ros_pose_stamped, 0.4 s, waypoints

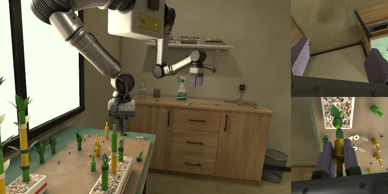R 266 -397 189, 0 0 -100, -78 -63 0, 17. L 274 263 309, 0 0 -100, 0 -100 0, 94. Base. Camera 758 -923 441, -58 79 -18, 80 60 4
right_pose: {position: {x: 0.2659, y: -0.3970, z: 0.1888}, orientation: {x: -0.902, y: 0.432, z: -0.001, w: 0.000}}
right_gripper: {position: 0.0171}
left_pose: {position: {x: 0.2736, y: 0.2634, z: 0.3089}, orientation: {x: 1.000, y: 0.000, z: 0.000, w: 0.000}}
left_gripper: {position: 0.0940}
base: {forward: 0.0000, left: 0.0000, turn_left: 0.000}

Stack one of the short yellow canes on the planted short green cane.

right_pose: {position: {x: 0.2778, y: -0.4103, z: 0.1795}, orientation: {x: -0.900, y: 0.436, z: -0.004, w: -0.003}}
right_gripper: {position: 0.0000}
left_pose: {position: {x: 0.2733, y: 0.2635, z: 0.3088}, orientation: {x: 1.000, y: 0.000, z: 0.000, w: 0.000}}
